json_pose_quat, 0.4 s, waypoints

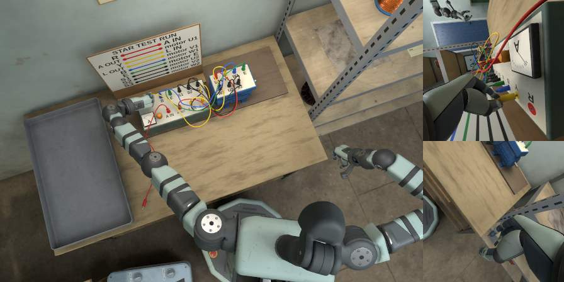R 382 -257 972, -28 -17 -94, 81 49 -33, 17, tips 13 18 104, 13 60 105, 5 36 63, -8 34 56. L 576 531 956, 74 -4 -67, -6 99 -13, 0, tips 11 -32 104, 14 -45 105, 6 -38 52, -8 -36 47. Base. Camera 96 211 2268, 24 3 -97, 11 -99 0
{"right": {"position": [0.382, -0.257, 0.972], "rotation": [0.084, -0.483, -0.860, 0.144], "gripper": 0.017, "thumb": [0.013, 0.018, 0.104], "index": [0.013, 0.060, 0.105], "middle": [0.005, 0.036, 0.063], "ring": [-0.008, 0.034, 0.056]}, "left": {"position": [0.576, 0.531, 0.956], "rotation": [0.401, -0.053, 0.914, -0.048], "gripper": 0.000, "thumb": [0.011, -0.032, 0.104], "index": [0.014, -0.045, 0.105], "middle": [0.006, -0.038, 0.052], "ring": [-0.008, -0.036, 0.047]}, "base": [0.000, 0.000, 0.000]}

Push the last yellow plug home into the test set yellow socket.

{"right": {"position": [0.383, -0.257, 0.971], "index": [0.012, 0.060, 0.105], "middle": [0.006, 0.036, 0.063], "ring": [-0.008, 0.033, 0.056]}, "left": {"position": [0.576, 0.530, 0.953], "rotation": [0.399, -0.053, 0.914, -0.047], "thumb": [0.014, -0.045, 0.099], "index": [0.016, -0.032, 0.099], "ring": [-0.008, -0.036, 0.046]}}
